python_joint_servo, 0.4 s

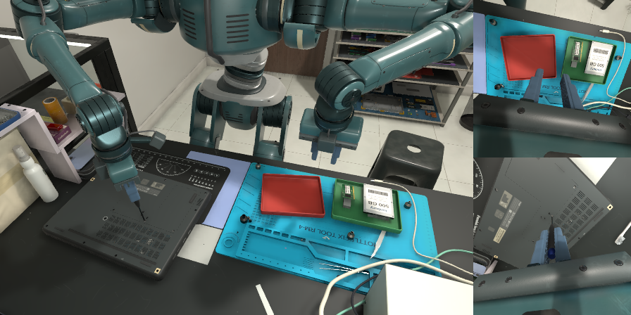R joints 97 16 -113 81 -79 71 -76, 499 -55 132, -2 0 -100, 67 74 -1, 10. L joints 115 76 -123 124 -79 90 -135, 299 325 178, -27 1 -96, 2 100 0, 31. Torso joints 411. Base. Camera 824 327 625, -69 -28 -67, -35 94 -3
right.servo_j([1.692, 0.279, -1.966, 1.415, -1.375, 1.243, -1.332])
right.gripper.move(0.010)
left.servo_j([2.004, 1.322, -2.151, 2.173, -1.385, 1.573, -2.357])
left.gripper.move(0.031)
torso.move(0.411)
base.move(0.000, 0.000, 0.000)

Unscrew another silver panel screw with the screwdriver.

right.servo_j([1.715, 0.274, -2.000, 1.417, -1.342, 1.214, -0.374])
right.gripper.move(0.000)
